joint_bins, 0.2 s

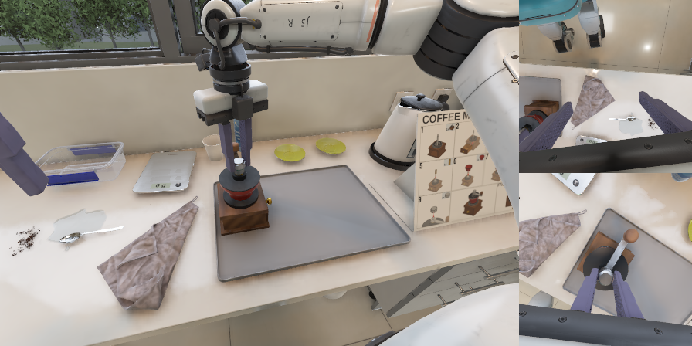R joints 119 26 -110 81 -64 88 39, 511 -145 185, 0 0 -100, 18 -98 0, 29. L joints 139 38 -102 96 130 -105 59, 381 179 331, 0 0 -100, 0 100 0, 128. Torso joints 288. Base. Camera 148 -35 467, 70 -31 -64, -41 -91 0

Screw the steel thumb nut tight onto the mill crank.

137 125 115 127 138 121 208 0 128 128 128 127 128 127 128 255 127 128 128 128
